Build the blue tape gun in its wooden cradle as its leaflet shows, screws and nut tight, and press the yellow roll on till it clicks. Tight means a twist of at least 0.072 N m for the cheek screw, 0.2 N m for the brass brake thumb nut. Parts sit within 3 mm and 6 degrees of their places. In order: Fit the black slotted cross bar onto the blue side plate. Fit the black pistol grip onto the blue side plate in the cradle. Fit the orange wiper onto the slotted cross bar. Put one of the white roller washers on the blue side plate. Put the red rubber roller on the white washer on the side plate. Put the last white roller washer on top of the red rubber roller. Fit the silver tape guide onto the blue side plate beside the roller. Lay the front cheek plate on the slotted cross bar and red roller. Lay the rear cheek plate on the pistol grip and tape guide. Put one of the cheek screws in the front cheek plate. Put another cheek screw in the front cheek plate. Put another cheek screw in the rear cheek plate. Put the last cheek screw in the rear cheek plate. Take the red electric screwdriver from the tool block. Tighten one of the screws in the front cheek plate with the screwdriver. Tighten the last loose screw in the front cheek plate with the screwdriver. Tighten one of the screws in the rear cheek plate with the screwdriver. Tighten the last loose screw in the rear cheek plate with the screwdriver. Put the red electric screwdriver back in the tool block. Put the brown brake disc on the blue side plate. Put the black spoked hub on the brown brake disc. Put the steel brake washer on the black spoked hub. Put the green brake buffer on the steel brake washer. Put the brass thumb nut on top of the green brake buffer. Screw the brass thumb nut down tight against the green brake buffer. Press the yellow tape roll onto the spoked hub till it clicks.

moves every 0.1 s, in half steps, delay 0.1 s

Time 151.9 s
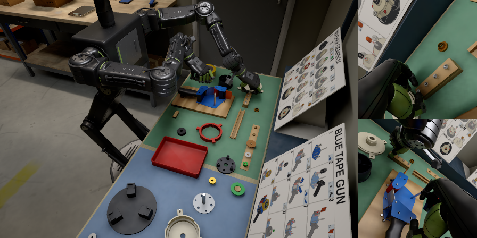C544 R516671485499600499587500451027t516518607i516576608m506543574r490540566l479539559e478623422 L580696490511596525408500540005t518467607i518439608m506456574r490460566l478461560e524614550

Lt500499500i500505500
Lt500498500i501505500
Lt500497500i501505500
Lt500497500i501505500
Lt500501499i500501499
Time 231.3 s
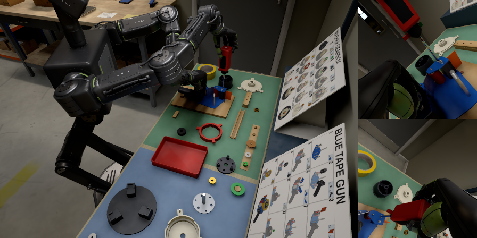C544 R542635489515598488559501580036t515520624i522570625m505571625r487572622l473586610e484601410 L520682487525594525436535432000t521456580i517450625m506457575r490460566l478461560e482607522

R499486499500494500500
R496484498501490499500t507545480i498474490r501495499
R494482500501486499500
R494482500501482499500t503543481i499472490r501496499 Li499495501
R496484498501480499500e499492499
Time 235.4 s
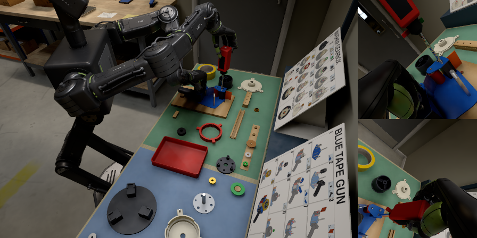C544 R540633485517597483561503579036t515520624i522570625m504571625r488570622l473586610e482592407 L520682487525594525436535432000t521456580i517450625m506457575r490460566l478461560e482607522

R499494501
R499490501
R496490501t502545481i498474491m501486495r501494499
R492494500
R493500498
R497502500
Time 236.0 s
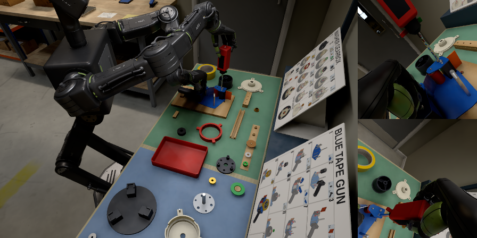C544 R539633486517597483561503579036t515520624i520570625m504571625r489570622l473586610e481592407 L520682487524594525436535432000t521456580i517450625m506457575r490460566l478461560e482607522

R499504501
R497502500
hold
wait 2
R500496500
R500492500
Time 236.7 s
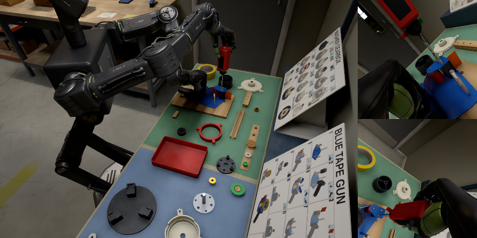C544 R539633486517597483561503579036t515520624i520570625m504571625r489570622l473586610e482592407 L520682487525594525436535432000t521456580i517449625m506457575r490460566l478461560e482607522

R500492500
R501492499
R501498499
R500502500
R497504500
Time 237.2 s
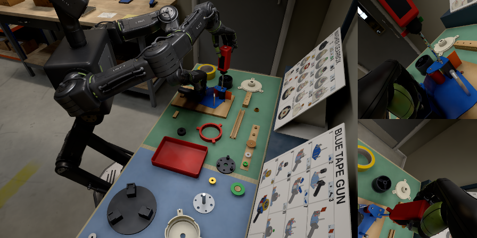C544 R540633485517597483561503579036t515520624i520570625m504571625r489570622l473586610e482592407 L520682487524594525436535432000t521456580i517450625m506457575r490460566l478461560e482607522

R497502500
hold
hold
R499494499
R497490500
R493490501
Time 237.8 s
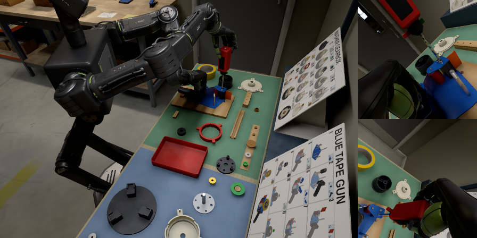C544 R540634485517597483561503579036t515520624i520570625m504571625r489570622l473586610e482593407 L520682487524594525436535432000t521456580i517450625m506457575r490460566l478461560e482607522

R489492499
R493496498
R496500498
R497502500
R500502500
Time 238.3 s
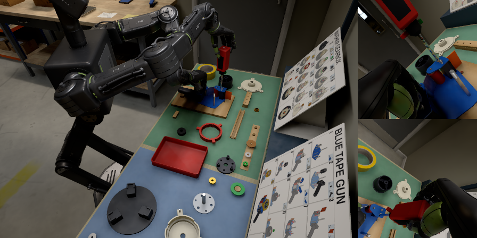C544 R539634485517597483561503579036t515520624i520570625m504571625r489570622l473586610e482592406 L520682487524594525436535432000t521456580i517449625m506457575r490460566l478461560e482607522

hold
R497496500
hold
R497496500
hold
R499492499
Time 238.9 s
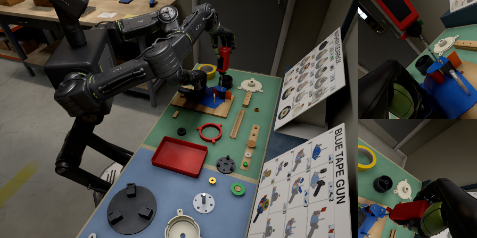C544 R539634485517597483561503579036t515520624i520570625m504571625r489570622l473586610e482593406 L520682487524594525436535432000t521456580i517449625m506457575r490460566l478461560e482607522

R500488500
R503488500
R506494500
R504498499
Ri500475491r499494498
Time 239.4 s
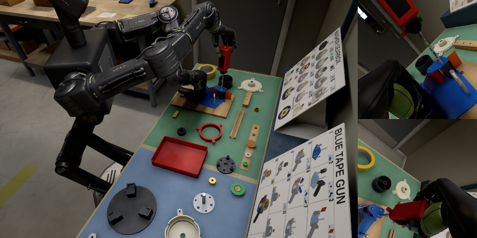C544 R540633485517597483561503579036t515520624i520570625m504571625r489570622l473586610e482592407 L520682487525594525436535432000t521456580i517450625m506457575r490460566l478461560e482607522

R499500499e499496501
R499500499
hold
hold
R499494499
R497490500
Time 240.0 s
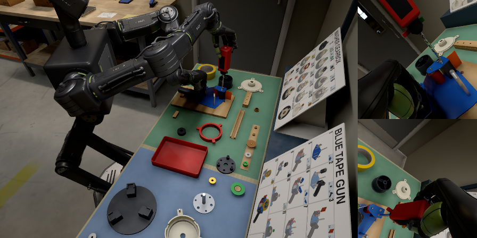C544 R540633485517597483561503579036t515520624i520571625m504571625r487570621l473586610e482592407 L520682487525594525436535432000t521456580i517450625m506457575r490460566l478461560e482607522

R496490501
R494494502
R496500501
R497502500
R497502500
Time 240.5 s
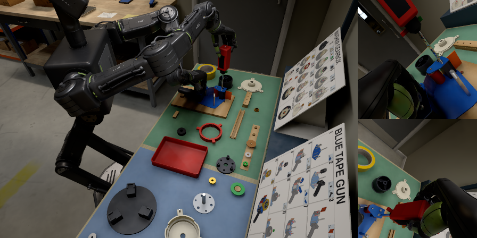C544 R540633486517597483561503579036t515520624i520571625m504571625r487570621l473586610e481592407 L520682487525594525436535432000t521456580i517450625m506457575r490460566l478461560e482607522

R497502500
hold
hold
R499496499
hold
hold
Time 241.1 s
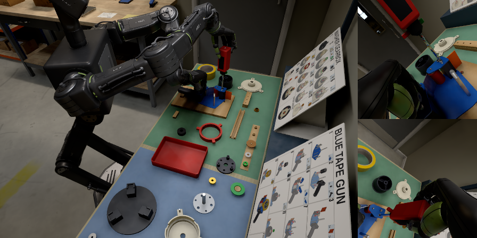C544 R540634486517597483561503579036t515520624i520571625m504571625r487570621l473586610e482592407 L520682487524594525436535432000t521456580i517450625m506457575r490460566l478461560e482607522

R497500500
R497506500
R499508499
R499512499
hold
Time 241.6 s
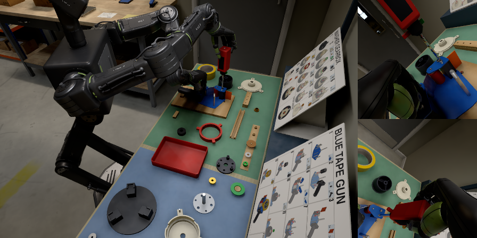C544 R540634486518597484561502579036t515520624i519570625m504571625r487570621l473586610e482592407 L520682487525594525436535432000t521456580i517449625m506457575r490460566l478461560e482607522

hold
Rt502545481m501486494r501495499
hold
hold
hold
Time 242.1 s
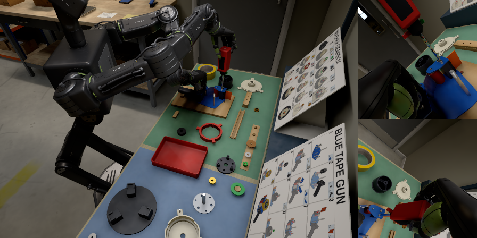C544 R540634486518597484561502579036t513520624i519570625m504571625r488571621l473586610e482593407 L520682487525594525436535432000t521456580i517449625m506457575r490460566l478461560e482607522

hold
hold
R499512499
hold
hold
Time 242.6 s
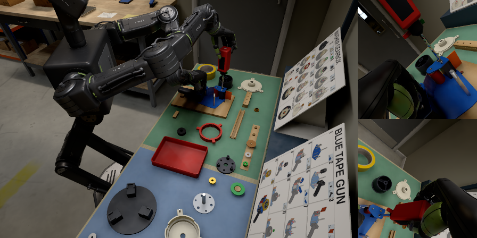C544 R540634486518597484561502579036t513520624i520570625m504571625r488571621l473586610e482593407 L520682487525594525436535432000t521456580i517449625m506457575r490460566l478461560e482607522

Rt505545481r500495499
hold
hold
hold
Li499496501
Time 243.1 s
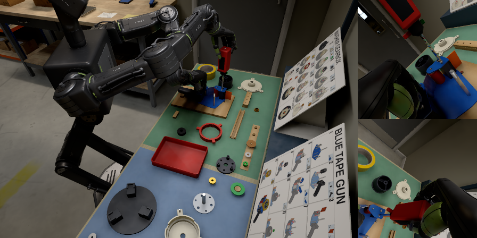C544 R540635486518597484561502579036t513520624i520570625m504571625r487571621l473586610e482593407 L520682487525594525436535432000t521456580i517449625m506457575r490460566l478461560e482607522

hold
hold
Li500498500
hold
hold
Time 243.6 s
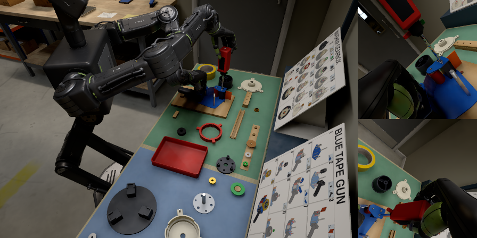C544 R540635486518597484561502579036t513520624i520570625m504571625r487571621l473586610e482593407 L520682487525594525436535432000t521456580i517449625m506457575r490460566l478461560e482607522

R499510499 Li500497500
hold
Rt506545481 Li499496501
hold
R499512499
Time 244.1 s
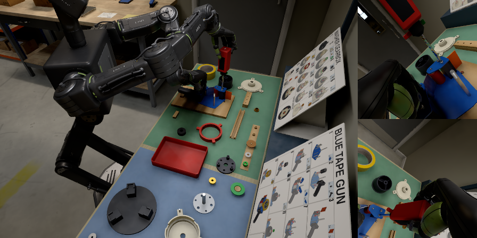C544 R540635486518597484561502579036t514520624i520570625m504571625r487571621l473586610e482593407 L520682487525594525436535432000t521456580i517450625m506457575r490460566l478461560e482607522

Li500497500
hold
hold
Li500498500
hold
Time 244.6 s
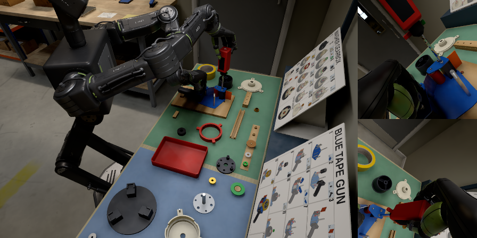C544 R540635486518597484561502579036t514520624i520570625m504571625r487571621l473586610e482593407 L520682487525594525436535432000t521456580i517450625m506457575r490460566l478461560e482607522

hold
Li499498500
hold
hold
Li499497500
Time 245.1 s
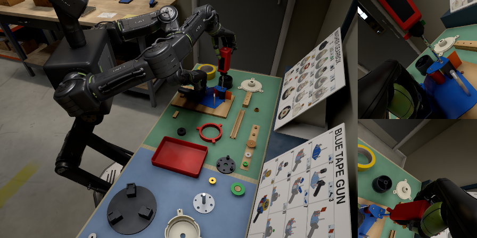C544 R540635486518597484561502579036t514520624i520570625m504571625r487571621l473586610e482593407 L520682487525594525436535432000t521456580i517450625m506457575r490460566l478461560e482607522

hold
hold
hold
R499512499 Li499497500
Li499496500
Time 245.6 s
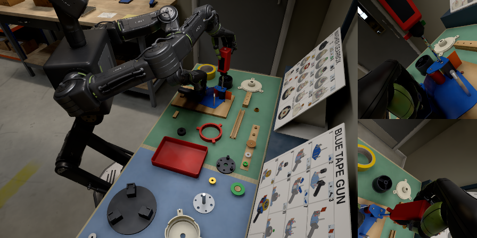C544 R540635486518597484561502579036t514520624i520570625m504571625r487571621l473586610e482593407 L520682487525594525436535432000t521456580i517450625m506457575r490460566l478461560e482607522

hold
hold
hold
hold
hold
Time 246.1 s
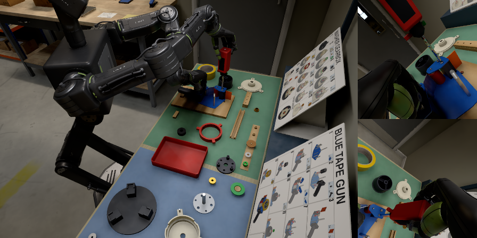C544 R540635486518597483561502579036t514520624i520570625m504571625r487571621l473586610e482593407 L520682487525594525436535432000t521456580i517450625m506457575r490460566l478461560e482607522

hold
hold
hold
Rt508545481i501476492m500486495
hold
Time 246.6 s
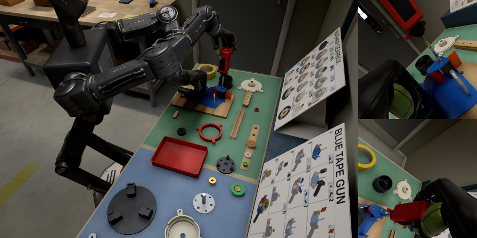C544 R540636486518597484561502579036t510519624i520569625m504571625r488573621l473586610e482593407 L520682487525594525436535432000t521456580i517450625m506457575r490460566l478461560e482607522

Rt512546480i499479493r500494499 Li499496500
hold
Rt517548480i498482494
hold
Rt520548480r500493499
hold
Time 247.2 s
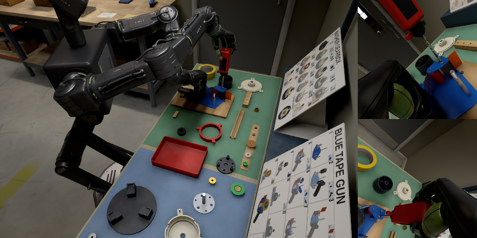C544 R540636486518597485560501580036t507518624i522566624m505571624r487574622l473586610e482594406 L520682487525594525436535432000t521456580i517450625m506457575r490460566l478461560e482607522

hold
Rt521548479m499487496 Li499496501
hold
R499502499t522549479
R499498499499504501500 Li499495501
R497494497499500501500
R496490498499496501500
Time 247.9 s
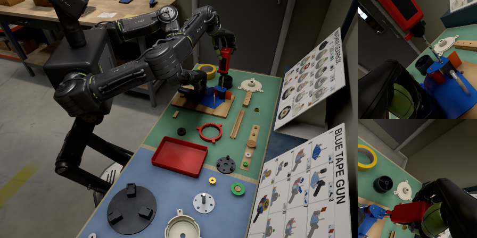C544 R540636486518597484559502581036t509518624i522567624m504571624r487573622l473586610e482594406 L520682487524594525436535432000t521456580i517450625m506457575r490460566l478461560e482607522

R496488498499490499500 Li499496500
R496488498499488499500
R496488498500486500500t518548478i498478493r500493499 L499508501499500501500
R496488498500484500500
R496488498500482500500 L497510500i499495501
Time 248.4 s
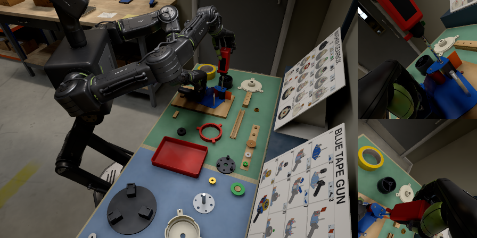C544 R540635485519597486547503588036t516520625i522570625m504571625r487572622l473586610e483596404 L520682487524594525436535432000t521456580i517450625m506457575r490460566l478461560e481607522

R496490498500482500500t513546479i498475492m500486496r501493498
R496490498500482497500
R495492497500482497500t508545480i498473491r501494499e502504496 Li499495501
R495492497500480500500e501504501
R496492498500480500500t504544480i500472490e501506504
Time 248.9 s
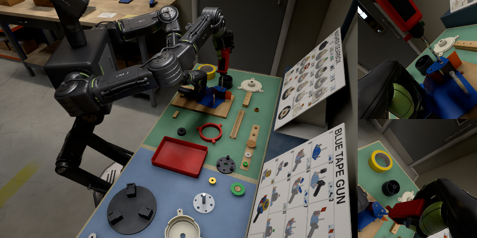C544 R539635485523597490528503596035t523521624i520572626m503570625r487568622l473586610e484598403 L520682487525594525436535432000t521456580i517450625m506457575r490460566l478461560e481607522

R496492498500480500500 Li499495501
R496492498500482500500t500543481r501496499
hold
Rt495542481i499471489
hold
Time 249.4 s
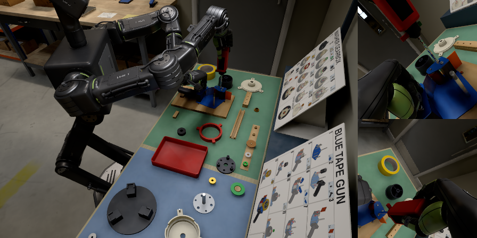C544 R539633484524597494512503599034t528522624i521572626m503569625r488565621l473586610e484600403 L520682487525594525436535432000t521456580i517449625m506457575r490460566l478461560e482607522

Rt494543481
hold
Rt494543481i499471490m501488495
R497498500t493543481
hold
